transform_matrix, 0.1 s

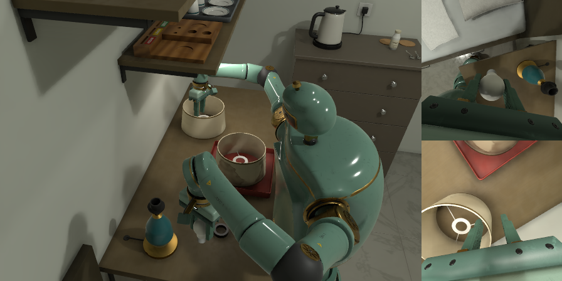R 405 -581 172, 4 9 -100, 58 81 10, 38. L 427 203 325, 0 0 -100, 72 -69 0, 43. Base. Camera 450 787 1083, -6 -78 -62, -100 6 1
right matrix: -0.816 0.576 0.041 0.405 0.578 0.811 0.089 -0.581 0.018 0.096 -0.995 0.172; gripper: 0.038
left matrix: 0.691 0.723 -0.001 0.427 0.723 -0.691 0.002 0.203 0.001 -0.002 -1.000 0.325; gripper: 0.043
base: 0.000 0.000 0.000

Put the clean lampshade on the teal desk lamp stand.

right matrix: -0.897 0.442 0.035 0.419 0.443 0.892 0.086 -0.603 0.006 0.092 -0.996 0.160
left matrix: 0.691 0.723 -0.002 0.427 0.723 -0.691 0.002 0.203 0.000 -0.003 -1.000 0.325; gripper: 0.036
